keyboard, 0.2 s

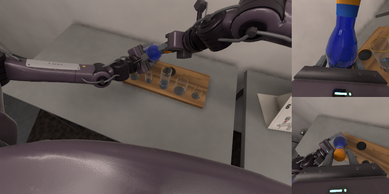R 79 344 401, -40 71 57, 91 32 25, 43. L 34 447 495, 64 24 73, 41 70 -58, 69. Base. Head 10 60. Camera 615, 0 87 50, 100 0 0

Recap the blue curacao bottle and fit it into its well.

R> i10 q17 l14 L> x16
